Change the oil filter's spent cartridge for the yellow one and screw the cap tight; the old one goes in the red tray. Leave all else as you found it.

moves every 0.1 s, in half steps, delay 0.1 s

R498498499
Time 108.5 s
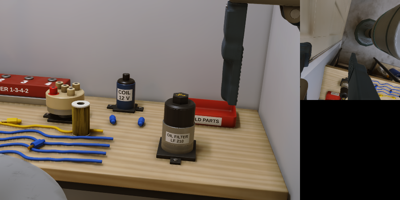C519 R526538358500600500401500512090e453417336

R496500509501508498500
R496502526503520497500
R495508552505536498500
R495514578506554496500
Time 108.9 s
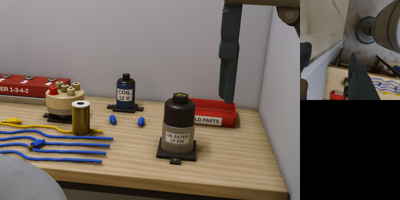C519 R526539362502600501402501522090e454417336

R499516594509568495500
R503516602513574494500
R504514605515576495500
R506514605516580498500
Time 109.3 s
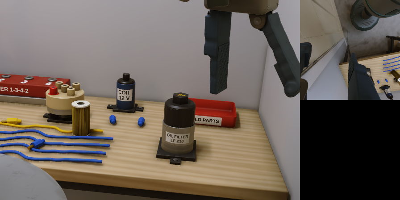C519 R526543383507600505425501567090e458418341

R510514605516582498500
R514516602517584500500
R515514598516584502500
R517514595516584504500
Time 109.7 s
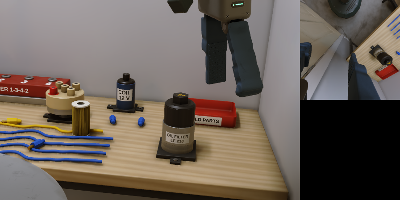C519 R529546406511599510478493597090e465421351

R516514590515584506500
R514516585514586508500
R512518578513586510500
R510520573511584511500
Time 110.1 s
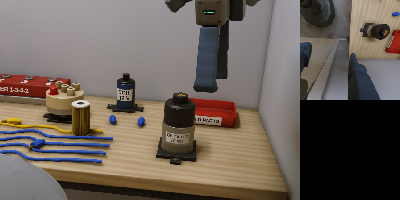C519 R532550425513598512540484590090e472426363

R508522568508584512500
R504522566506586513500
R499522562503586514500
R496524561501586513500
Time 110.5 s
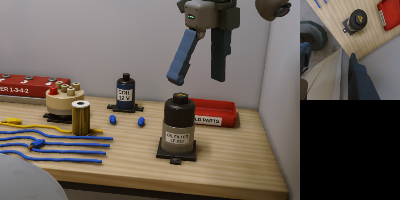C519 R534555440510599509587487547090e478433375

R490526558499586513500
R484524556495584513500
R481520548494574510500
R482516540494560509500
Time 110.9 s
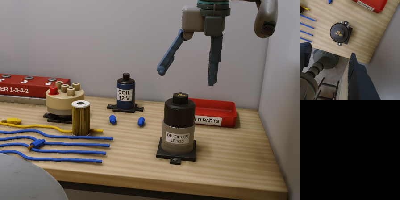C519 R532561453503600502599498486090e482443387

R487508523498540506500
R493502508
hold
R499496497500500500500
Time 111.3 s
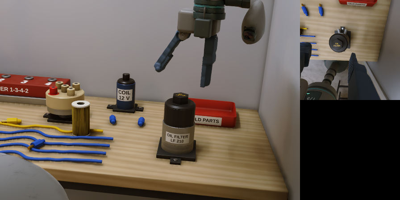C519 R530563457500600500593500463090e484448392

hold
R498498499
R497506503
R496516509
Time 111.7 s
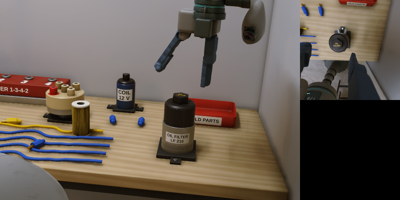C519 R530563458500600500593500463090e484448392

R498534516
R496552520
R495562517
R494560509
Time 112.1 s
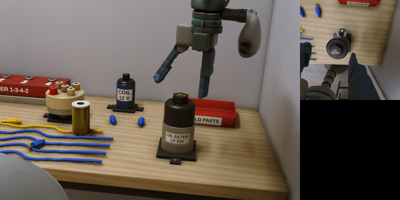C519 R530573462499600499593500463090e486453396

R491548501
R489534500501500498460
R491518501501500498460
R496506500500500500460
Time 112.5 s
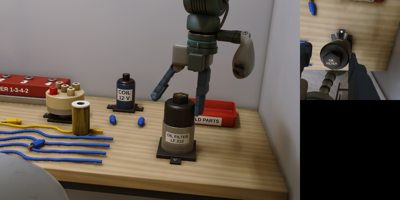C519 R529583463500600499593500463082e487459401

R499498497502500501460
R499498497502500501490
R498500499500496500490
R499502502500488500490
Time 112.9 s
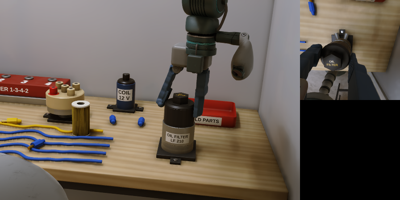C519 R529583463500600500593500463071e487459401

R500502504500478500500
R502502507500468500500
R500502511502454501500
R500502517502438501500
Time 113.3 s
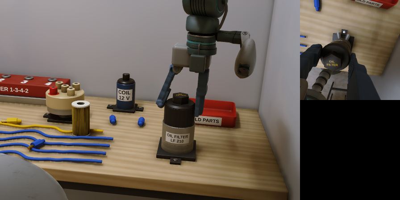C519 R529583464500600499598500480071e487460402

R498502521502424501500
R495500524502414501500
R489500523502408501500
R484500524501402503500
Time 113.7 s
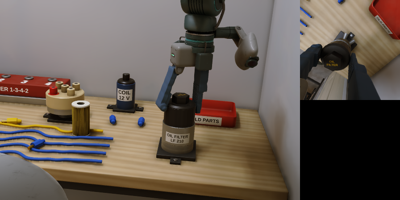C519 R528583469501600499593500536071e487462404

R479500520501398503500
R476500516501398503500
R473500513501398503500
R471500508500398504500
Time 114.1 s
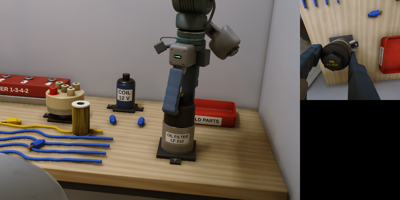C519 R524583474501600500544500590071e484464406

R471500502500398504500
R471500497499398504500
R473500492499396502500
R475500488499396502500
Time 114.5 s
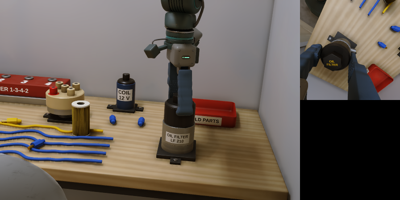C519 R517583474501600500471500596071e481462407

R477498482499396502500
R481498477499396502500
R486498475499396502500
R491498473499396502500
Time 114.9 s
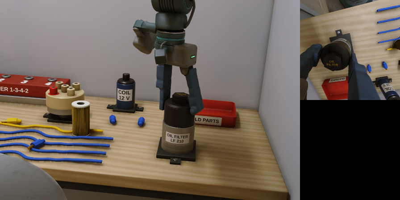C519 R512583470501600501413500550071e479458405

R496498473499398502500
R500498472499398502500
R507498472497396501500
R512498475497396501500
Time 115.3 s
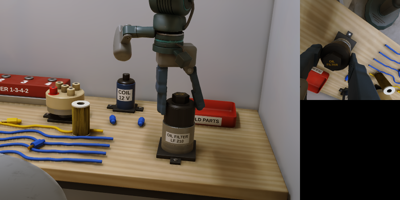C519 R512583463500600501403501478071e478454402

R516498476497396501500
R521498480497396501500
R523498485497398501500
R526498489497398501500
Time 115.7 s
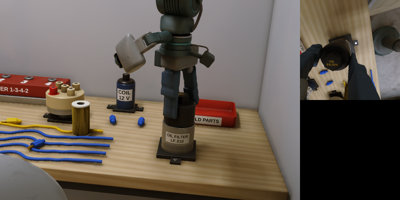C519 R516583458500600501445501416071e480452399

R528498494497398501500
R528496500498398499500
R528496505498398499500
R526496510499398497500
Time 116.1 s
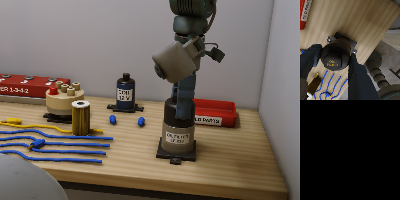C519 R522583457499600500517501401071e484453398

R521496512501414498500
R513496510501438498500
R506496507501464498500
hold
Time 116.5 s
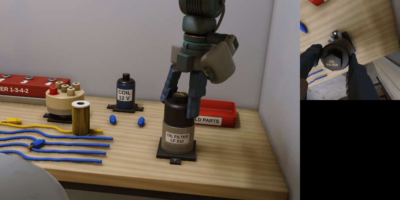C519 R526583459499600499566500425071e486456399

hold
R498498499501498498513
hold
R498498499501500498500
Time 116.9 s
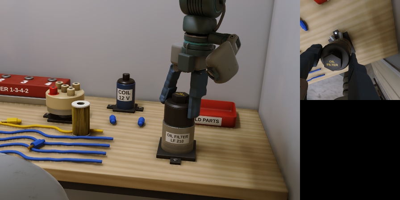C519 R527583459499600500569500428071e486456399

hold
R496496499
R495496496500508500500
R495496490500522500500
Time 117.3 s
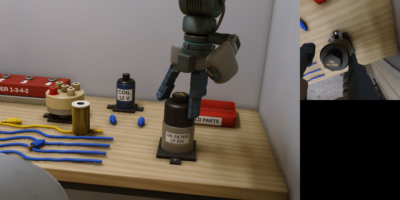C519 R527583459500600500568500427084e486456399

R487496484500552500500
R474496483501586498500
R465496486499606497500
R460496493498610499500
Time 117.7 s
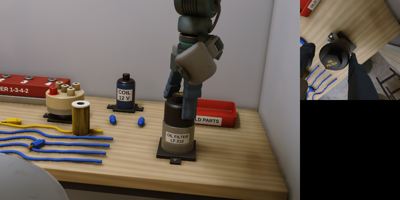C519 R523582457500600500527500404084e485454398

R461498502500612500500
R462498509500612500500
R466498515500612500500
R470496521500612500500
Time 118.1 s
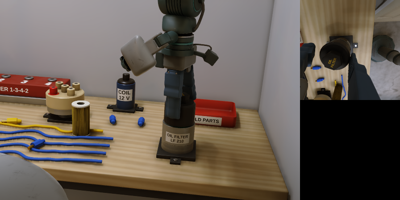C519 R515582458500600500447500415084e481452399

R476496527500612500500
R481498531500612500500
R489498534500612500500
R497498535501612498500
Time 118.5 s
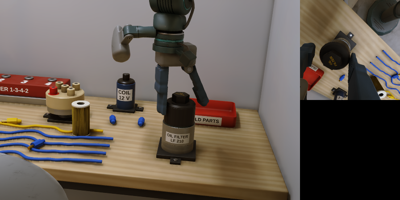C519 R511583464500600499402500483084e478454402

R506498535501610498500
R510496534503610499500
R517496528503612499500
R525498525501612498500
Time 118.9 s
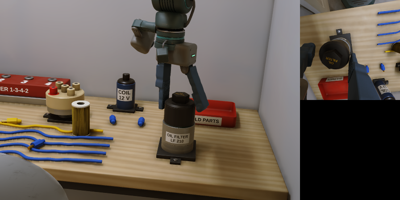C519 R513582472499600500421500561084e479458405

R529498518500612500500
R534498511501612498500
R536496501501612498500
R534496496501610498500
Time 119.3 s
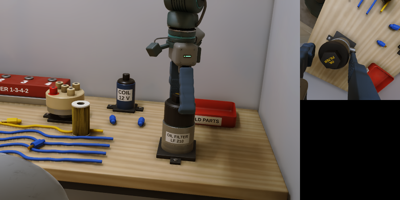C519 R520583476499600500493500600084e482463407

R527496491499592497500
R516498487499564497460
R504498489500534500460
R498496493500512500460
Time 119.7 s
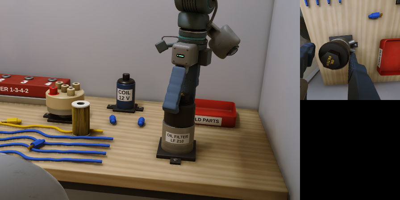C519 R525583474500600500550500586082e485464406

R497496497501502498460
R500498500501498498490
R497498503501488498490
R492498503501472498490
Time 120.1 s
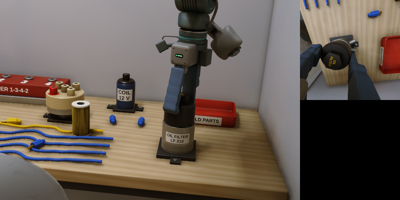C519 R525582473499600500552501585071e485464406

R483498506502446501500
R476498508502418501500
R469498503502402501500
R468498498502398501500
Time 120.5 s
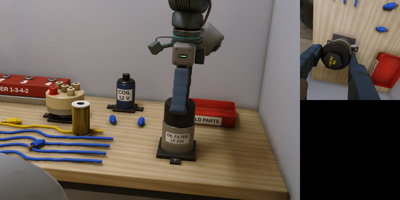C519 R521582474500600499509501600071e483463407

R469496492501398503500
R471496486501398503500
R475496482501398503500
R479496477501398503500
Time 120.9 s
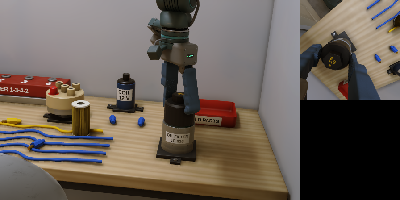C519 R515582473501600500438501579071e480460406

R484496474500396504500
R488496471500396504500
R495496470500398504500
R499496470500398504500
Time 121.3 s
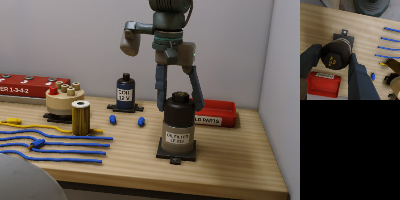C519 R511582467501600500401501515071e478456404

R505496470500398504500
R511498472499398504500
R517498474497398503500
R521498478497398503500
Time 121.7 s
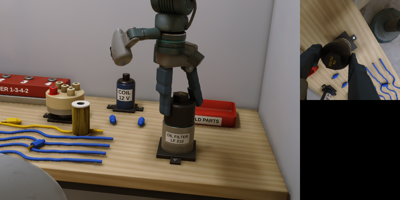C519 R513582461501600501418501443071e479453400

R526498482497398501500
R529498488497398501500
R530498495497398501500
R530498499498400499500
